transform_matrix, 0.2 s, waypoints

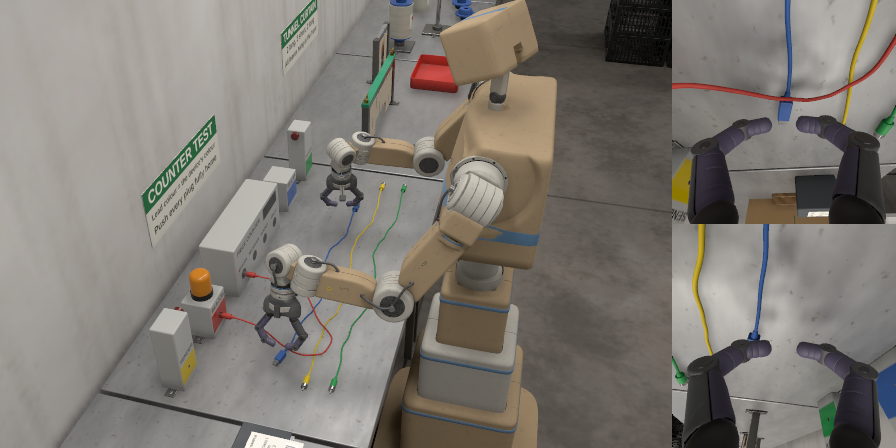R 452 -245 32, 6 -25 -97, 97 25 0, 25, tips 0 -21 130, 0 21 130. L 440 380 33, 1 26 -97, -100 4 0, 24, tips 0 21 130, 0 -20 131. Base. Camera -25 1504 1289, 22 -78 -59, -96 -27 -1
right matrix: -0.244 0.968 0.063 0.452 0.934 0.252 -0.252 -0.245 -0.260 -0.003 -0.966 0.032; gripper: 0.025; thumb: 0.000 -0.021 0.130; index: 0.000 0.021 0.130
left matrix: -0.043 -0.999 0.012 0.440 -0.965 0.044 0.257 0.380 -0.258 -0.001 -0.966 0.033; gripper: 0.024; thumb: 0.000 0.021 0.130; index: 0.000 -0.020 0.131
base: 0.000 0.000 0.000

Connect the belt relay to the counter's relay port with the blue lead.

right matrix: 0.034 0.999 -0.006 0.420 0.964 -0.034 -0.264 -0.277 -0.264 0.003 -0.965 0.032; gripper: 0.026
left matrix: -0.048 -0.999 0.017 0.440 -0.964 0.051 0.260 0.380 -0.261 -0.004 -0.965 0.033
